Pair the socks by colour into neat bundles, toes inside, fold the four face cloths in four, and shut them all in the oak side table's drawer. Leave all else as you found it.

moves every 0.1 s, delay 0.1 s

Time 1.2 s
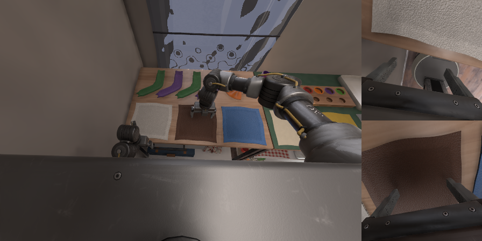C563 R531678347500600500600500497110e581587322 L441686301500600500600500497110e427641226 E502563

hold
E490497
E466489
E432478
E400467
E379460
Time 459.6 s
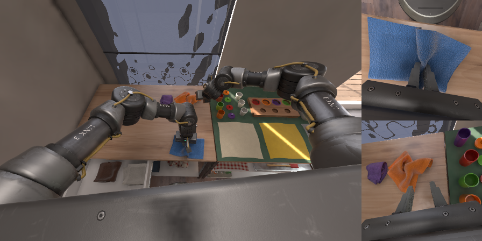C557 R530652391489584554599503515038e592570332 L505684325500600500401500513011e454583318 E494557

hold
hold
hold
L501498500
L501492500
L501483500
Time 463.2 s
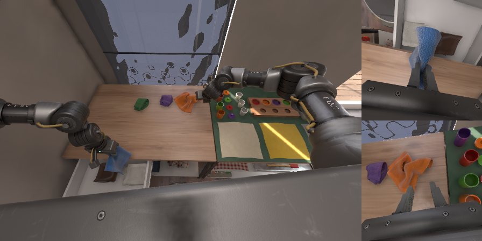C557 R530653391489584554599503515038e592570332 L411656300500600500400500503010e358558291 E494557

L462503479
L462504478
L463504477
L463505477
L464505476
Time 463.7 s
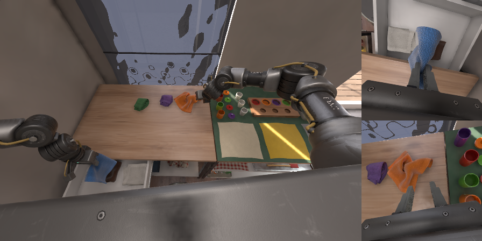C557 R530653391489584554599503515038e592570332 L392659289500600500400500503010e344558266 E494557

L464506477
L465507477
L466508478
L467508479
L469509482
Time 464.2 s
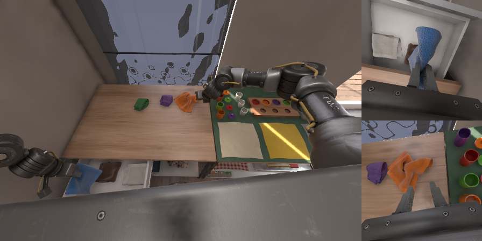C557 R530653391489584554599503515038e592570332 L374662277500600500400500503010e338556243 E494557

L471510483
L472512485
L474514488
L475521489
L478528491
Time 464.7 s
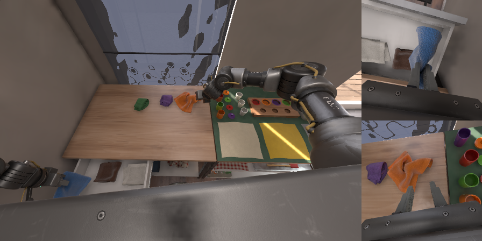C557 R530653391489584554599503515038e592570332 L360670270500600500400500503010e337556233 E494557

L481530493
L485527495
L489521496
L493514497
L497507498
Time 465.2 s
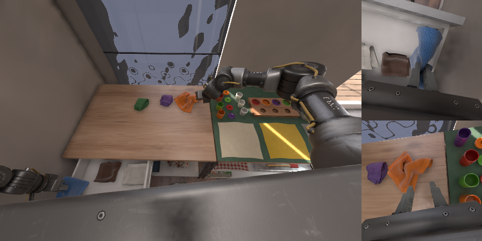C557 R530653391489584554599503515038e592570332 L352682267500600500400500503010e338560237 E494557

hold
hold
L500499501
hold
hold
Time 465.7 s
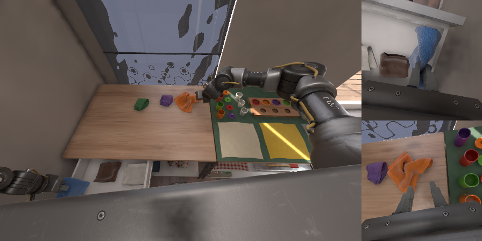C557 R530653391489584554599503515038e592570332 L352683268500600500400500503010e338560238 E494557

hold
L501501499500500502500
L501502499500500504500
L502504499500500507500
L504506500500500509500e502510508
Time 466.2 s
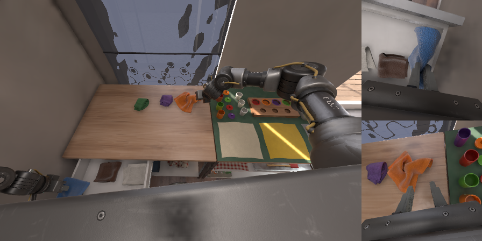C557 R530653391489584554599503515038e592570332 L353684267495600500400495503010e338561239 E494557

R500500500 L506510500500500512500e503515513
L507512498500500514500
L508514499501500515500
L509517499500500515500
L511519499500499514500
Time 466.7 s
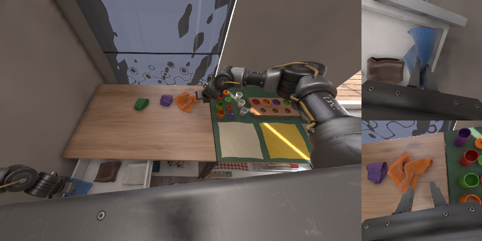C557 R530652391489584554599503515038e592569332 L356690267472596501404472503010e341571249 E494557

L513519499500500513500
L516517498500500510500
L519515498500500508500
L520513499501500506500
L522512499500500505500
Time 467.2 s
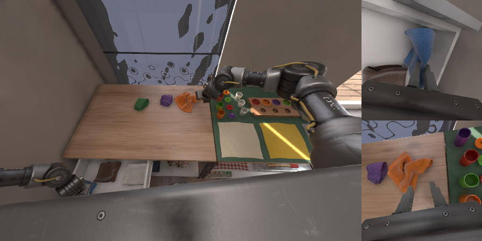C557 R530652391489584554599503515038e592569332 L365699266457590502410457503010e351586263 E494557

L523512498500500505500
L522512499500500505500
L521513499500500505500
L521513499500500504500
L521514498500500503500
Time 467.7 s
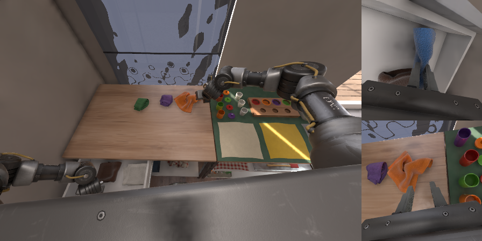C557 R530653391489584554599503515038e592569332 L376705266450587502413450503010e363601271 E494557

L520514499500500503500
L520515499500500503500e529524511
L520516499500500503500e530521513
L517514500e526517510
L515512500500500502500
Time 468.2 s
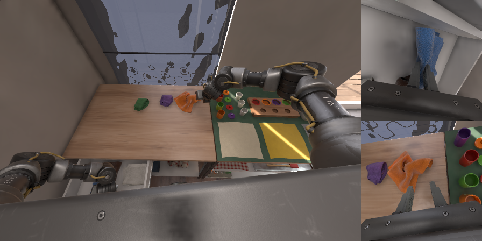C557 R530653391489584554599503515038e592570331 L386713265447585502415447503010e376612275 E494557

L511509499
L507506499
L503503500
hold
hold
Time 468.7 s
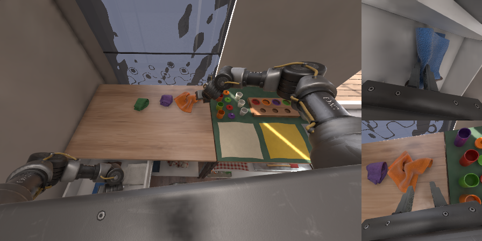C557 R530653391489584554599503515038e592569332 L389716265446584502416446503010e381616276 E494557

hold
L500499500500500500510
L500499500500500500517
L500499500
L500499500
L500499500
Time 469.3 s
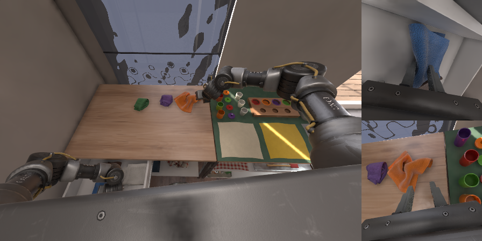C557 R530653391489584554599503515038e592569332 L389715265446584502416446503027e381616276 E494557

hold
hold
L504497500500500499500
L508494499
L511490499500500497500
L513486499500499495500e497493506
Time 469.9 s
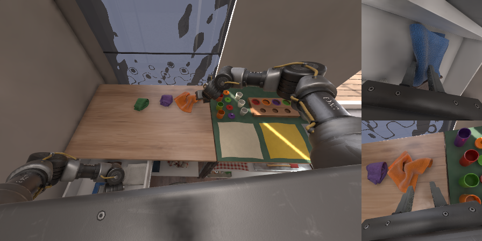C557 R530653391489584554599503515038e592569332 L392713265448585502415448503027e381615276 E494557

L510482500499499491500e482481505
L508479501499500486500e466470498
L505477501499500483500
L505475501500500483500
L504473503500500485500
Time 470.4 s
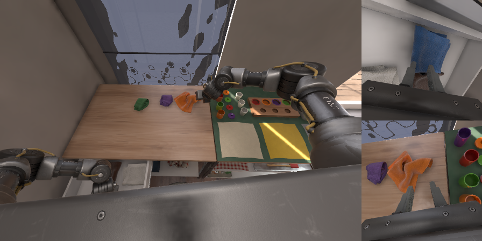C557 R530653391489584554599503515038e592570332 L396702265468595501405468503027e365601274 E494557

L504472506500500487500
L504471509500500488500
L503471510500500489500
L502473510500500490500
L502477510500500492500
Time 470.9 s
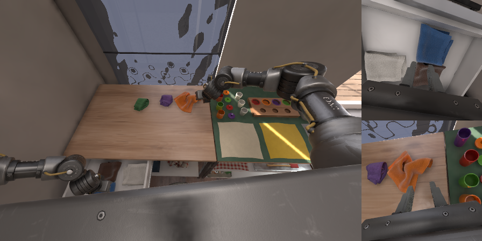C557 R530653391489584554599503515038e592569332 L398688269488599500401488503027e351585266 E494557

L502483508500500494500
L501488506499500496500
hold
hold
hold
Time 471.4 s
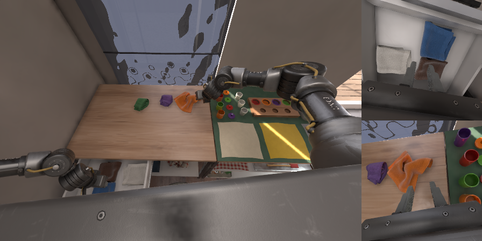C557 R530653391489584554599503515038e592569332 L398683272495600500400495503027e348580264 E494557

L500494503501500500508
L500488508502500499521
L500479514503501498500
L500473519504501497525
L500470527505502497500e493479500
L500472531506502497511e495479502
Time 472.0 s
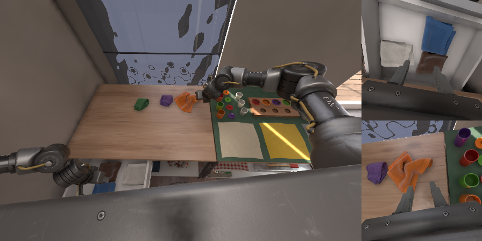C557 R530653391489584554599503515038e592570332 L398673278498600505400498504066e346573263 E494557

L499479536506501498500
L498485538505500499506
L497489540504500500500
L496490540504501500506
L495491543505501500500
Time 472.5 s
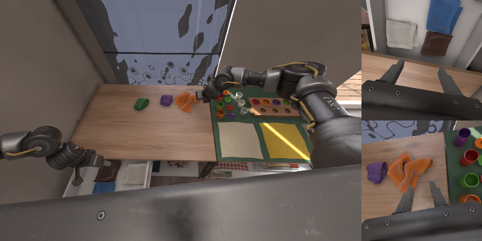C557 R530653391489584554599503515038e592569332 L397664297500599513400500505084e346567267 E494557

L494492544505500500507
L494492546505500500500
L493493547505500499506
L493494549505501499500e507495516
L491495551505500500506
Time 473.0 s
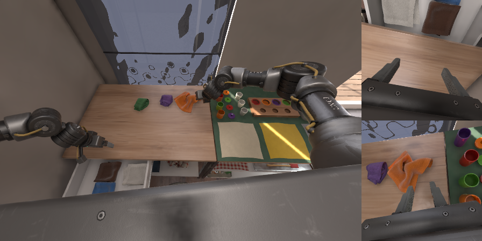C557 R530653391489584554599503515038e592570332 L394660320502598522400500506098e349566274 E494557

L491496553505500500500
L490497551504500500504
L491497548504501500500
L492498542504501500500
L494499531503500500500
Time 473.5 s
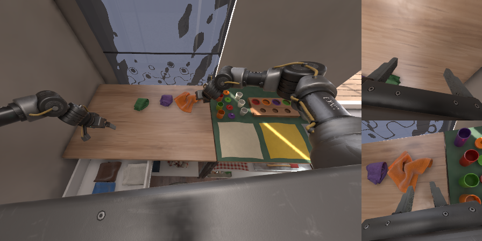C557 R530653391489584554599503515038e592569332 L390659346502596528400500507108e354566284 E494557

L496499521
L498499511502500500500
hold
hold
hold
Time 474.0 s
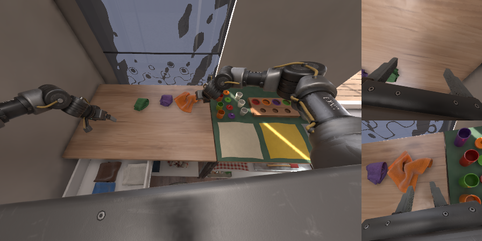C557 R530653391489584554599503515038e592569332 L388658354502595531400500507108e356566286 E494557

hold
hold
L501500500
hold
L501499500
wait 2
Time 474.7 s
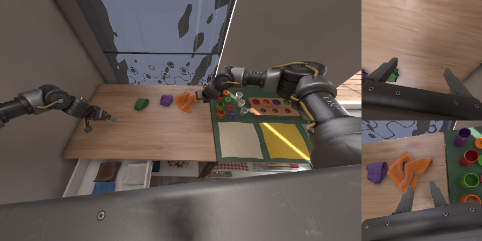C557 R530653391489584554599503515038e592569332 L389658354502595531400500507108e356566286 E494557

hold
R499500500 B500500499
R498500500 L502500501 B500500497
R496500500500499500500 L503500502 B500500494
R495500501 L505500504500501500500 B500500491
R494500501500499501500 L506500505 B500500488
R491500502500498501500 L507500506500502500500 B500500486
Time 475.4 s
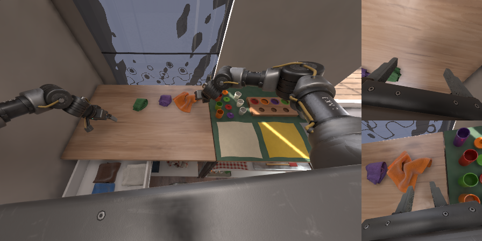C557 R528653391489584553599503516038e591570332 L390658355503595531400500508108e358566288 E494557

R488500502500498500500 L506500505 B500500483
R484499502500497500500 L506499504 B500500482
R481499502500497500500 L505500504500501500500 B500500479
R479500503500496500500 L505500503 B500500478
R477500503500496500500e480499505 L504500503500501500500 B500500477
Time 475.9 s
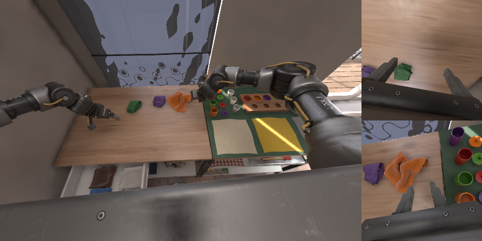C557 R521652392486584553598504520038e585571333 L393658358503595531401500510108e360567291 E494557

R475500502500496500500e478498505 L503500502 B500500477
R473499502500496500500 L502500502 B500500476
R472500501500495500500 B500500477
R472500501500495500500 B500500477
R472500501500495500500 L500499499 B500500478
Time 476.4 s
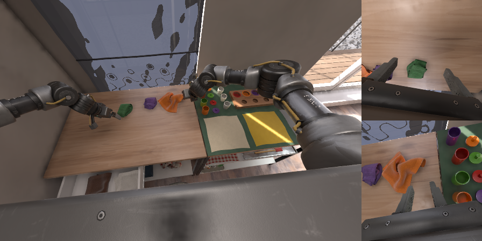C557 R508653393482584551596504528038e574571335 L394659358504595531401500511108e361567292 E494557

R473499501500496500500 L499499499 B500500479
R474499499500496500500e478499502 L498499498 B500500481
R475500499500496500500e480499501 L496500497 B500500483
R477500499500496500500e480498501 L495500496500499500500 B500500485
R479500499500496500500e482500500 L495500496 B500500488
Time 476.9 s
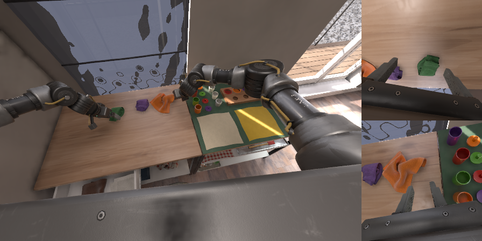C557 R494653394478584550594504535038e563571336 L393658358503595531401500510108e359567290 E494557

R481499499 L495500496500499500500 B500500490
R485500499500498500500 L495500495500499500500 B500500493
R487500498500498500500 L494500495500499500500
R490499499500498500500 L493500494500498500500
R491499499 L494499495
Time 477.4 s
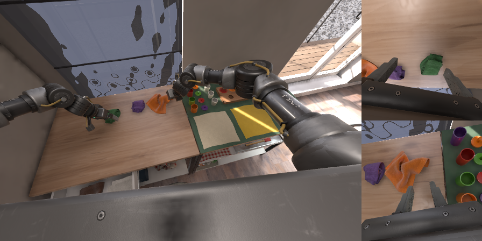C557 R486653393476584548592504540038e556571336 L390658355503595531400500508108e357567287 E494557

R494500500501499500500 L495500496
hold
L500500499
hold
hold
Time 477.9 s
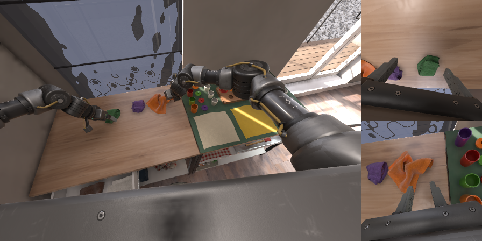C557 R484653393475584549591503541038e554572336 L389658354502595531400500507108e356566286 E494557

hold
R500502500 L500502500
R500509500e500509500 L500509500e500509500
R500516500e500517500 L500516500e500517500
R500519500e501520500 L500519500e500520500
R500514500e500515500 L500515500e500515500
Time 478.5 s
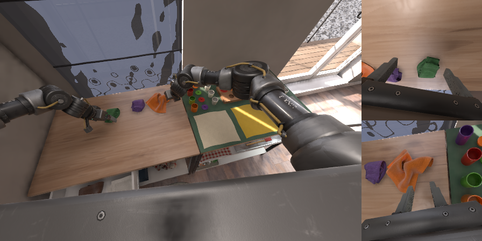C557 R484653393475584549591503541038e554573336 L389659354502595531400500507108e356568286 E494557

R500508499 Le500508500
hold
R501499500
hold
hold
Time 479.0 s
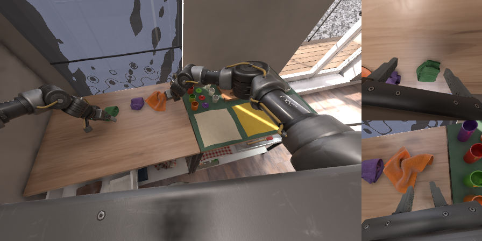C557 R484653393475584549591503541038e555572336 L389658354502595531400500507108e356567286 E494557

hold
L498501507
L494501514
L490502524501500500500
L487502531502501500500
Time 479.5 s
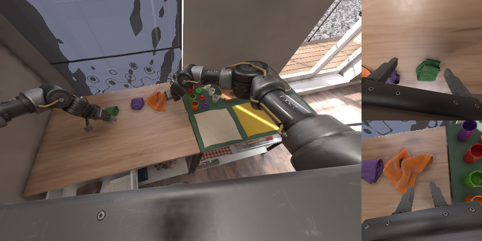C557 R484653393475584549591503541038e555572336 L387659358502595531400500507108e358567288 E494557

L485503534
L486502533
L489501527502500500500
L492500520
L495501510
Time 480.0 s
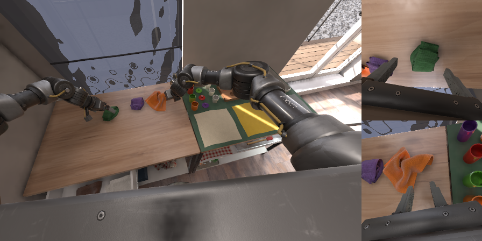C557 R484653393475584549591503541038e555572336 L381660373503594534400500508108e365569296 E494557

hold
hold
hold
L500503502
L500507504500499501500
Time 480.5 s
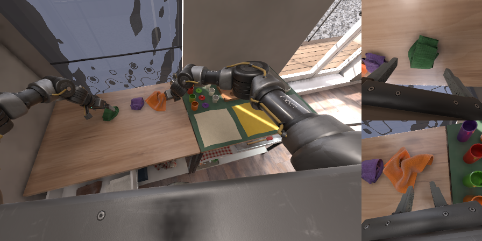C557 R484653393475584549591503541038e555572336 L380661375503594534400500508108e366569297 E494557

L500513507500498501500
L500517510500497500500
L500521510500497500500
L500522509500497500500
L500522507
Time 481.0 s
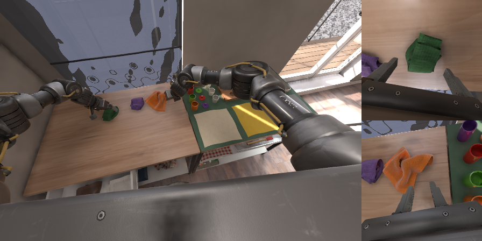C557 R484653393475584549591503541038e555572336 L380670380501594534400500504108e373575302 E494557

L500520505
L500516504
L500512502
hold
L500502500
